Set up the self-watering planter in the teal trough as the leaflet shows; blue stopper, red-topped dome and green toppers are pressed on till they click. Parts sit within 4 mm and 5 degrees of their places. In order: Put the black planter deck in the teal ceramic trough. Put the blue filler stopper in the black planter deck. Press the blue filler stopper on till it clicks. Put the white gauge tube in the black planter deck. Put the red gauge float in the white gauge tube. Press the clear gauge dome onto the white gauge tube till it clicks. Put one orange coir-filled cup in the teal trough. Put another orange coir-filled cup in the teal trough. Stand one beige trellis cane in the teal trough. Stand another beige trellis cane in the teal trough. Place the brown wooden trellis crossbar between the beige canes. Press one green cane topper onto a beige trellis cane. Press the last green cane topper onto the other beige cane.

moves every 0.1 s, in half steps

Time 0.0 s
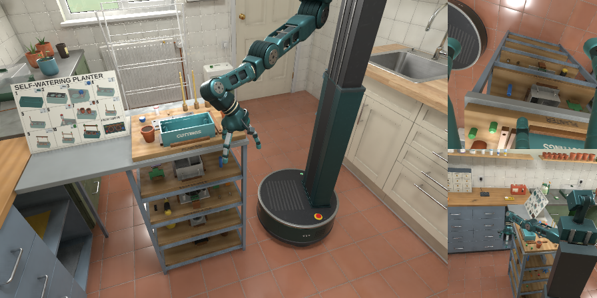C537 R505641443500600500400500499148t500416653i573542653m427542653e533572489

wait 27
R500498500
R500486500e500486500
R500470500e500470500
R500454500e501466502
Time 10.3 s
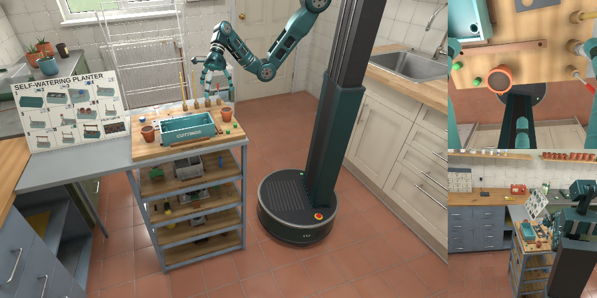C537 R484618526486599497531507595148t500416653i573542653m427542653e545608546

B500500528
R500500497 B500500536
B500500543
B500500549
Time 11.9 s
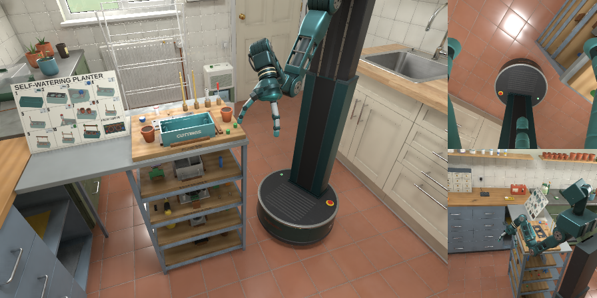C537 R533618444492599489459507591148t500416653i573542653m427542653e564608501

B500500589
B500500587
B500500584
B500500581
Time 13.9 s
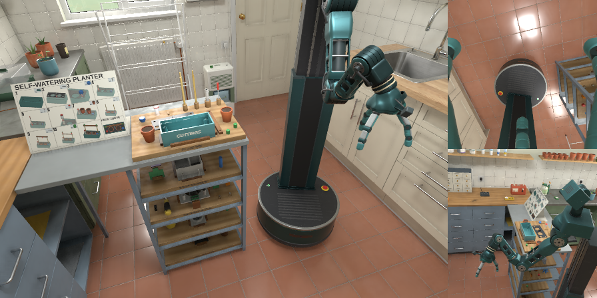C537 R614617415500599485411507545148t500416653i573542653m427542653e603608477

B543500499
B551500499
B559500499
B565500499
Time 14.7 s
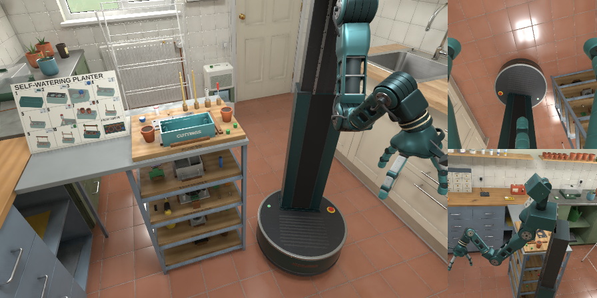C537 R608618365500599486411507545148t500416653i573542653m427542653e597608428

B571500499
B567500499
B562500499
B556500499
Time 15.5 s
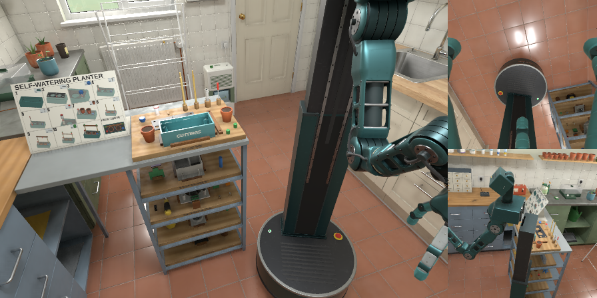C537 R601619319500599486411507546148t500416653i573542653m427542653e591608384

B510500500
B503500498
B502500494
B505500487
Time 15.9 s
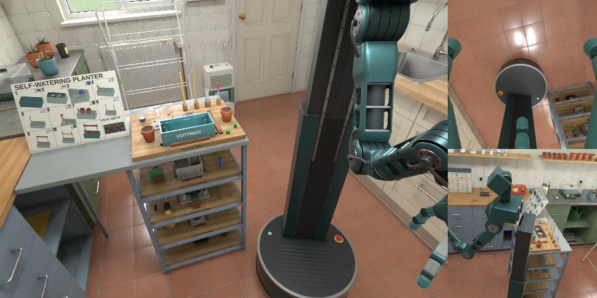C537 R600618317500599486412507546148t500416653i573542653m427542653e590608381

R499502498 B507500481
B509500474
B512500468
B515500462
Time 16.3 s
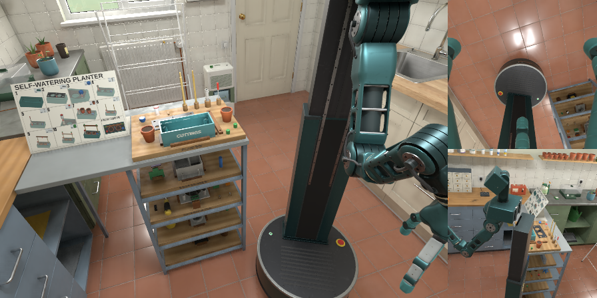C537 R591618313499599486415507552148t500416653i573542653m427542653e585608378

R498498501 B517499457
B518499451
B520499447
R497502500 B522499442
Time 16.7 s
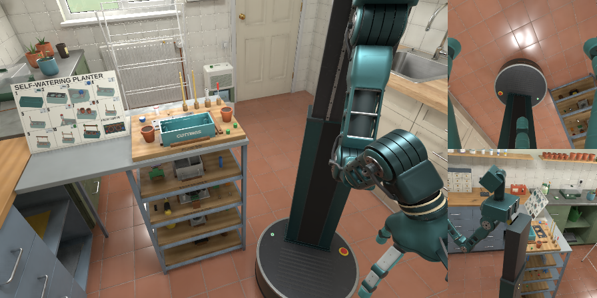C537 R572618309497599486423507563148t500416653i573542653m427542653e575608373

B524499437
B526498432
B528498428
B529498425
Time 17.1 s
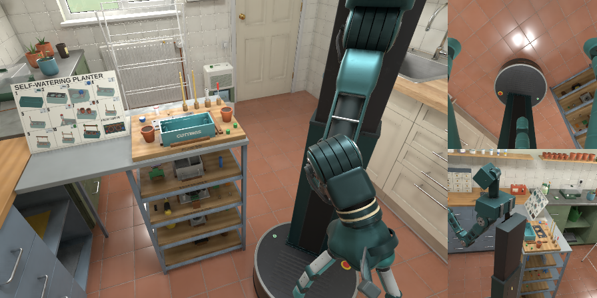C537 R543618306495599487436507577148t500416653i573542653m427542653e559608369

B530498423
R498500501 B532498418
B533497415
B533497413
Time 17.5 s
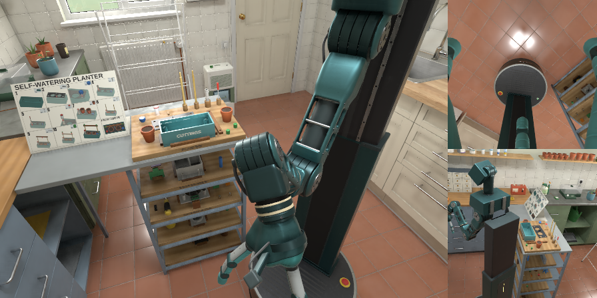C537 R510618310492599489455507589148t500416653i573542653m427542653e539608368

B534497411
B534497412
B535497410
B535497409
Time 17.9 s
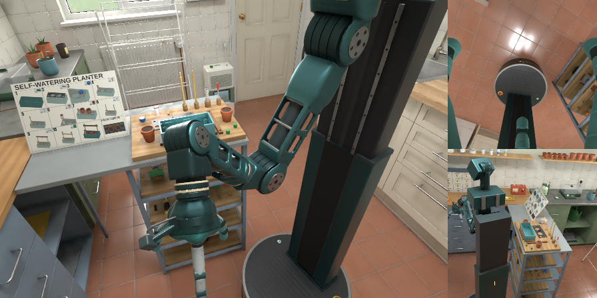C537 R474618324489599491479507598148t500416653i573542653m427542653e517608372

B535497409
B534497410
B535497410
B534497412
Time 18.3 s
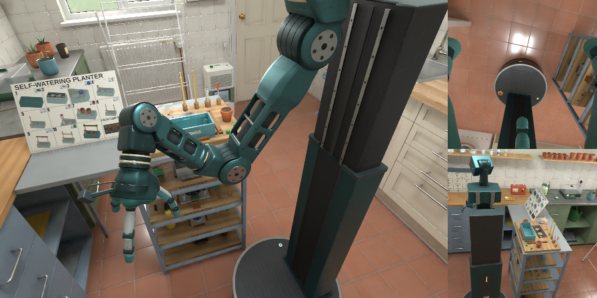C537 R443618346487599494505507600148t500416653i573542653m427542653e497608382

B533497414
B532497416
B532497418
B531497422
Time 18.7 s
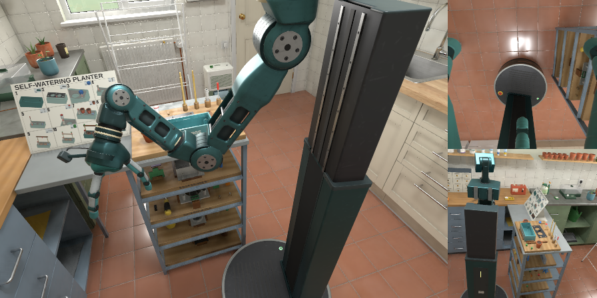C537 R420618374486599497529507595148t500416653i573542653m427542653e480608395

B530497424
B528497428
B526498433
B524498438
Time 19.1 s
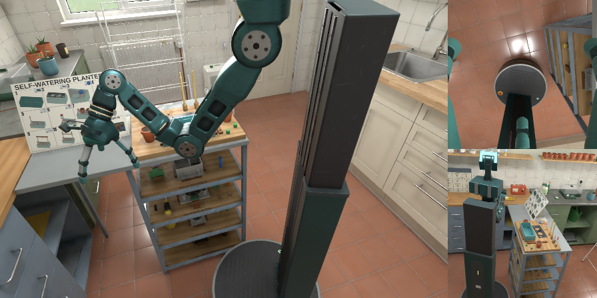C537 R405618402486599500549507587148t500416653i573542653m427542653e469608410

R502498499 B523498442
B521498445
B519498450
B517498456
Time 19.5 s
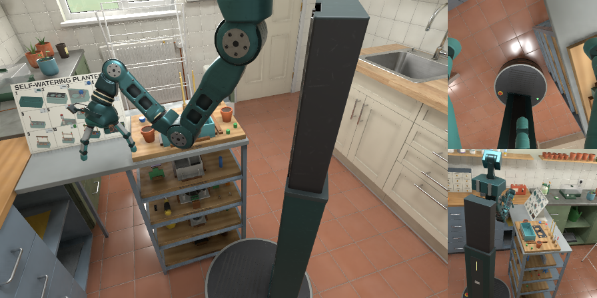C537 R399618425486599502562507578148t500416653i573542653m427542653e463608423

R502500499 B515499462
B512499468
B510499472
R500498497 B508499477
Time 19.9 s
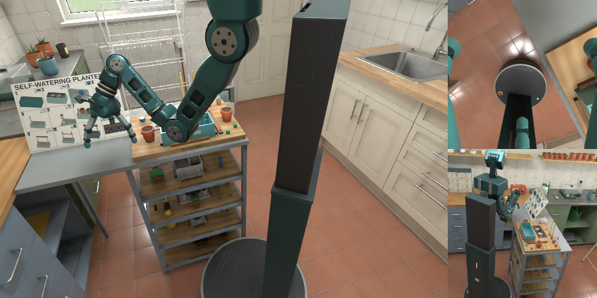C537 R396618439487599504569507572148t500416653i573542653m427542653e460608430

B506499484
B503499491
R500500497
hold
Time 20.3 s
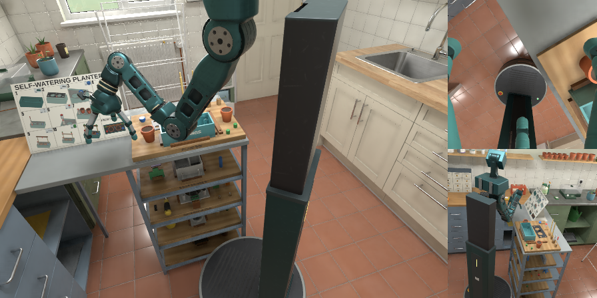C537 R396618443487599504571507570148t500416653i573542653m427542653e459608433

hold
hold
hold
hold
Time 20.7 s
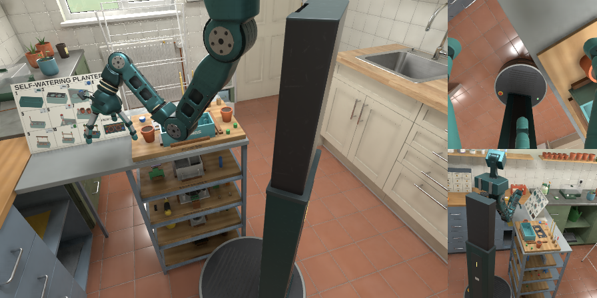C537 R396618443487599504571507570148t500416653i573542653m427542653e460608433

hold
hold
hold
hold
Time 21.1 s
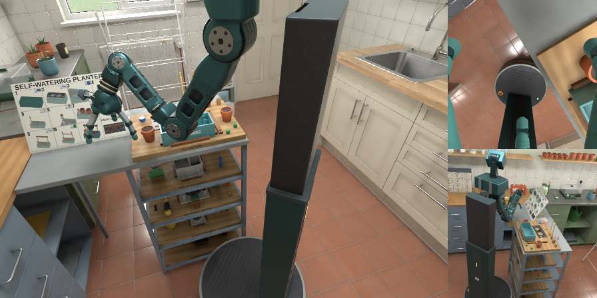C537 R396618443487599504571507570148t500416653i573542653m427542653e460608433

hold
hold
hold
R508504519498512497500t500501500i499500500m501500500
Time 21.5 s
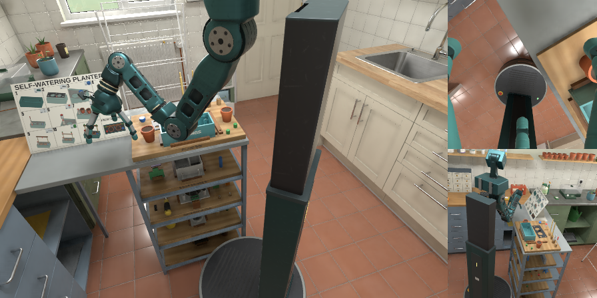C537 R396618443487599504571507570148t500416653i573542653m427542653e460608433

R518508543494526495500t500507500i494497500m506497500
R533512572493542493500t500512500i490494500m510494500
R544514594491552491500t500511500i490494500m510494500
R552516610493560490500t500508500i491495500m509495500
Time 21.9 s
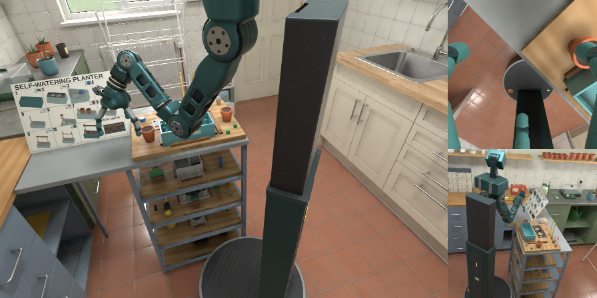C537 R402621456492600502587506548130t500427653i563536653m437537653e463608438

R554516616493562490500t500506500i491495500m509495500
R557514616497564492500t500505500i491495500m509495500
R558512618498564494500t500505500i491495500m509495500
R560514617499564496500t500507500i491495500m509495500
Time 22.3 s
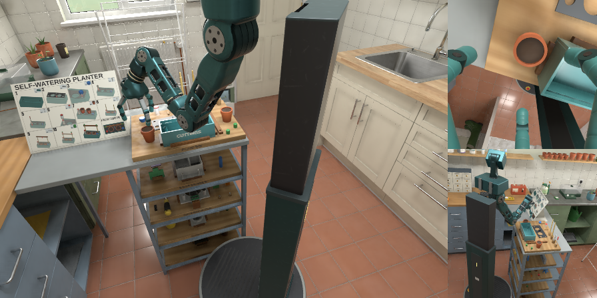C537 R413624480498600500600502505109t500434653i553531653m447531653e469608446

R561514618500564497500t500508500i490494500m510494500
R561514618502564499500t500508500i490494500m510494500
R558514618502564499500t500508500i490494500m510494500
R552512605502556499500t500508500i490494500m510494500
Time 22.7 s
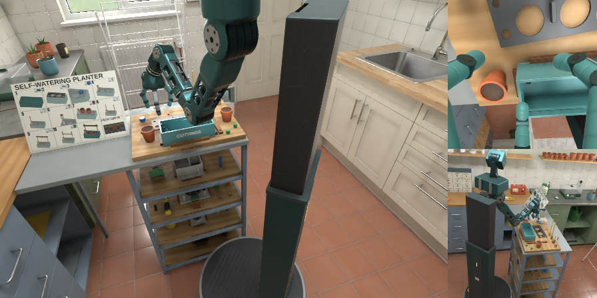C537 R426627504499600499592500461085t500444653i541524653m459524653e474606453

R545512588502548499500t500508500i489494500m511494500
R532510563502534499500t500509500i489494500m511494500
R519510541502522499500t500512500i489494500m511494500
R508506519504510499500t500512500i490494500m510494500
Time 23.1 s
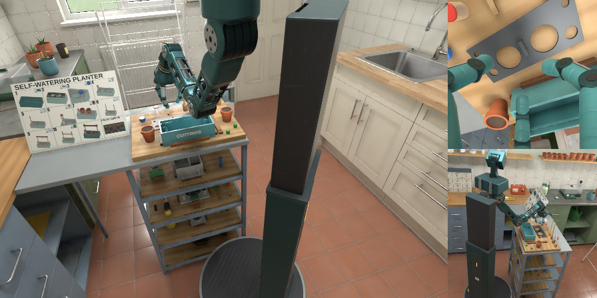C537 R433629518500600499579499438058t500455653i529517653m471517653e476604459

R502502506t500513500i495497500m505497500
R500500500502500499500t500513499i496498499m504498499
Rt500503499i495497498m505497498
R499500498t500510496i484491493m516491493
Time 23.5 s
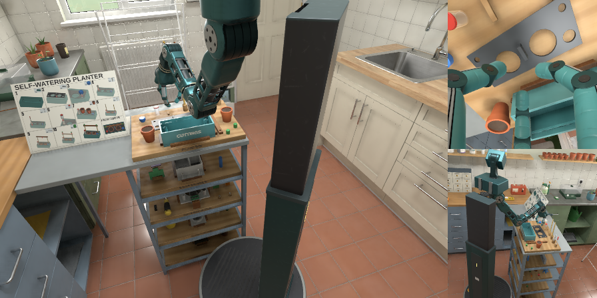C537 R433629519500600500578500437038t500470652i522513652m478513652e476604458

Rt500504500i499500500m501500500
Rt500503501
Rt500500502
Rt500501501
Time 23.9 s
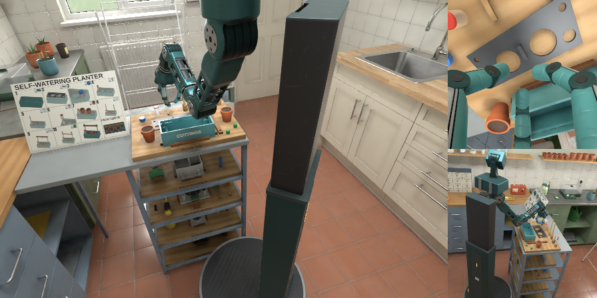C537 R433629519500600500578500437032t500473652i520512652m480512652e476604458

hold
hold
hold
hold
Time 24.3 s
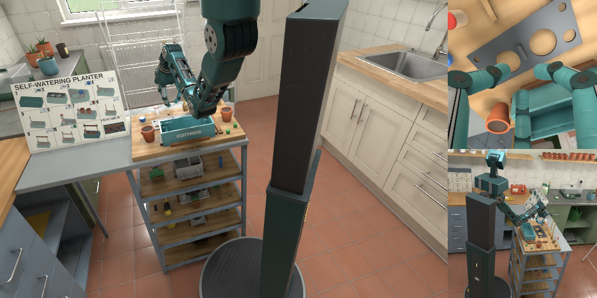C537 R433629519500600500578500437033t500475653i521512652m479512652e476604458

hold
hold
hold
hold
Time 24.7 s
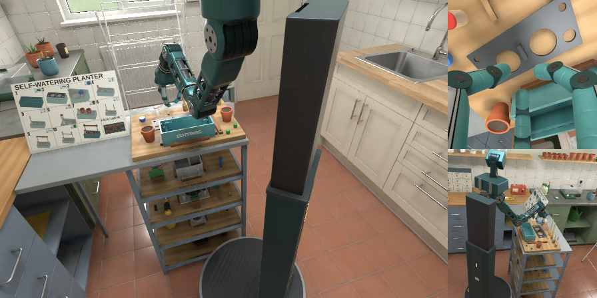C537 R433629519500600500578500437033t500475653i521512652m479512652e476604458

hold
hold
hold
hold
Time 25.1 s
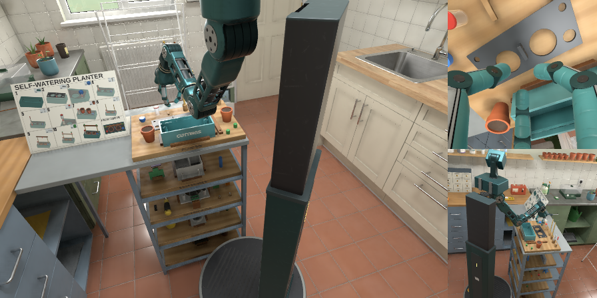C537 R433629519500600500578500437033t500475653i521512652m479512652e476604458

hold
hold
hold
R498520501
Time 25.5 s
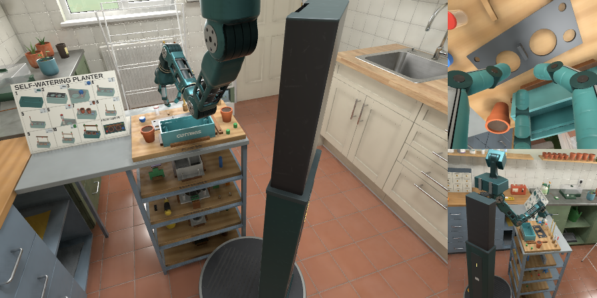C537 R433629519500600500578500437033t500475653i521512652m479512652e476604458

R496542501
R494562499
R494568499
R497568500
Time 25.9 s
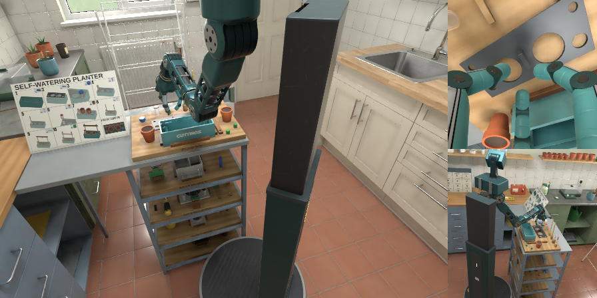C537 R432640519501600500578499437033t500475653i521512652m479512652e477606455

R497562500500500503500
R500546500
R500532500
R500516500
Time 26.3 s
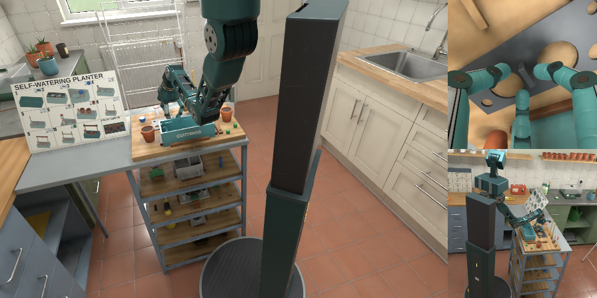C537 R432650519499600499578500437033t500475653i521512652m479512652e478608453

hold
hold
R500500500
hold
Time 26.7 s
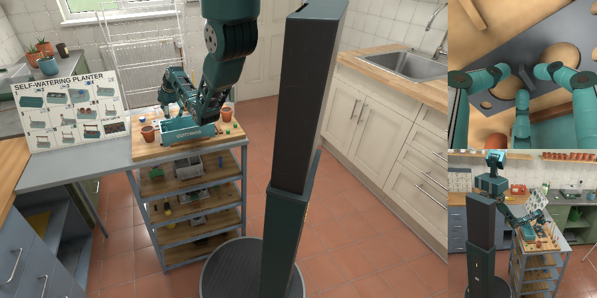C537 R432651519499600499578500437033t500475653i521512652m479512652e479608453

Rt500504500i497498501m503499501
Rt500506500m504498501
Ri496498500m504498500
Rt500506500i499500500m505497500
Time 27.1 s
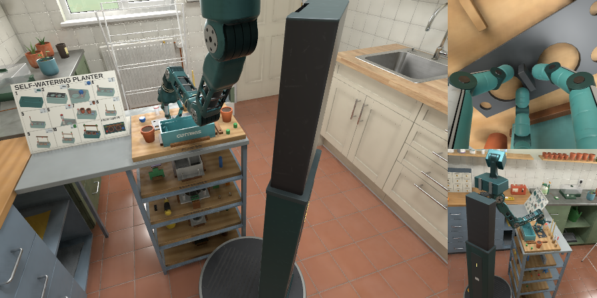C537 R432651519499600499578500437027t500480653i519511653m481511653e479608453

Rt500505500m506497499
Rt500505500m505497500
Rt500506500m505497500
Rt500505500m505497500
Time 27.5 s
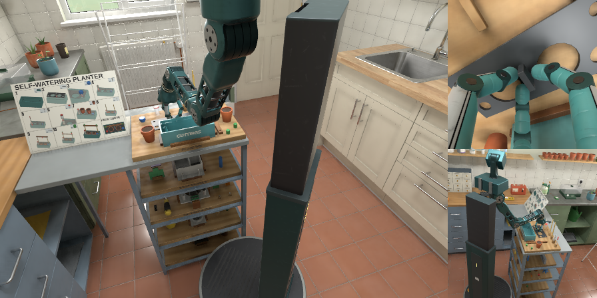C537 R432651519499600499578500437017t500486653i519511653m487508653e479608453

Rt500506500m505497500
Rt500506500m505497500
Rt500506500m505497500
Rt500502499i497498499m503498499
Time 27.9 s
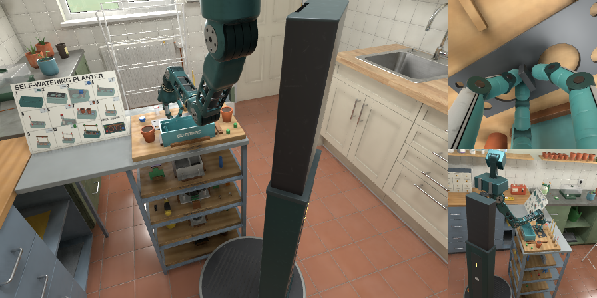C537 R432651519499600499578500437010t500492653i519511653m492505653e479608453

Rt500507496i489494496m509495495
Rt500509495i488493495m511494493
Ri489494495m511494493
Rt500510495i490494495m512493493
